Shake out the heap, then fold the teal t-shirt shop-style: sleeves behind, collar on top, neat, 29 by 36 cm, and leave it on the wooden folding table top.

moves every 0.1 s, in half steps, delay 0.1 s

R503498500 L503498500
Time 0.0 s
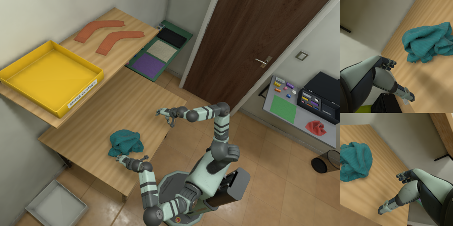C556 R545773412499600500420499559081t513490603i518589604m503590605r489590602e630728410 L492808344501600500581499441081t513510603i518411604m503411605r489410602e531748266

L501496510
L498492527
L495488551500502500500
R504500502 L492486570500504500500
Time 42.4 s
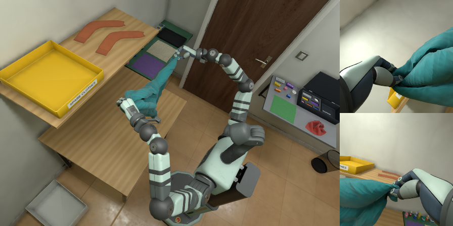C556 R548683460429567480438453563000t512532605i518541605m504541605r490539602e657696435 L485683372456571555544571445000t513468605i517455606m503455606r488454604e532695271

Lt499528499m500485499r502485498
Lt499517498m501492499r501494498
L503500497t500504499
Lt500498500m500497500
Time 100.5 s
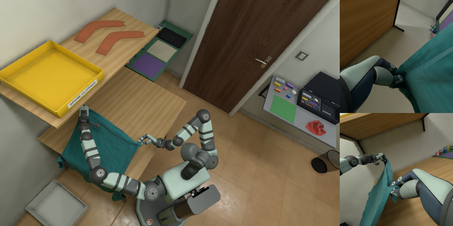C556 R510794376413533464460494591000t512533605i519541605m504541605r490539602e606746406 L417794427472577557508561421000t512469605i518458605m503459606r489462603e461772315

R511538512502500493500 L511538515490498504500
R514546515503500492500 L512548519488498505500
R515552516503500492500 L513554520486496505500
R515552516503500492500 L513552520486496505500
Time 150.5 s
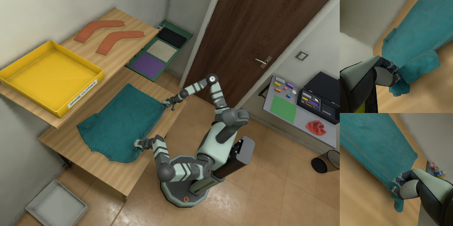C556 R560836477510599494413512549000t513540602i520547605m504547604r490544602e631748486 L512824379506600497592493461000t510459601i518451605m503452605r490457602e545740314

R481494512495500491500 L462480521499508499500
R478498515495500488500 L459490524497510497500
R475500515495500488500 L457496527499510496500
R474500513493500490500 L455498525499510496500
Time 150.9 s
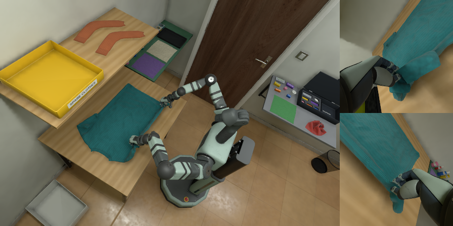C556 R556835479517598491414519548000t513540602i520547605m504547604r490544602e627747484 L504820384508600495589491456000t510459601i518451605m503452605r490457602e544739317

R476502512493500490500i496482492 L457500524497512497500
R477504513495500488500 L458502525497512497500
R480508513495502488500r500499500 L459510524499510496500
R481510512495502488500t504525485 L462520521497508494500
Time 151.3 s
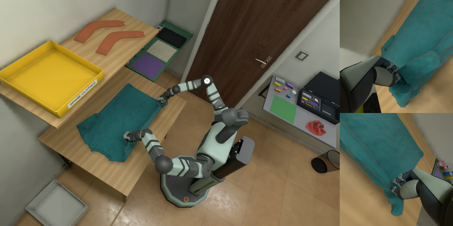C556 R550835482525596486416529547000t513540602i520547605m504547604r490544602e620749481 L494820389511599493585487449000t510459601i518451605m503452605r490457602e542741325

R483512511495500491500 L465526519497508497500
R484516509495500491500 L468532519497508497500
R486518508495500491500i497481491 L468534519497506497500
R486518508495500491500 L468536519497506497500
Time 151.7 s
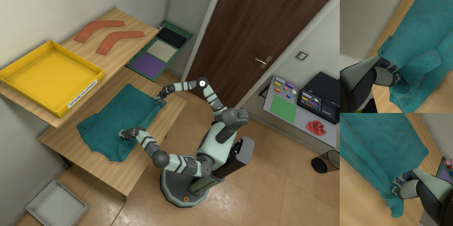C556 R546838484532593482419537546000t513540602i519547605m504547604r490543602e612752477 L486825394514599490581483444000t510459601i518451605m503452605r490457602e539746334

R488518508496500490500 L470536517497508497500
R488518508496500490500 L474538516497508497500
R490518507495500491500 L475540515497506497500
R491520505493500490500 L478544512497506497500
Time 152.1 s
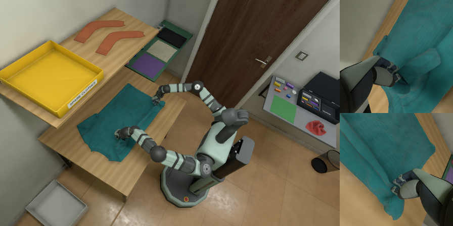C556 R543842486539590479422544544000t512540602i518548605m504547604r490543602e605757473 L479833398516598487577479440000t510459601i518451605m503451605r490457602e537754343

R491522505493500490500 L483546511497506497500
R493522504496500490500m500491496 L484546509497506497500
R494518503496500493500 L486540508497504497500
R499514501497500494500 L491530505497504497500
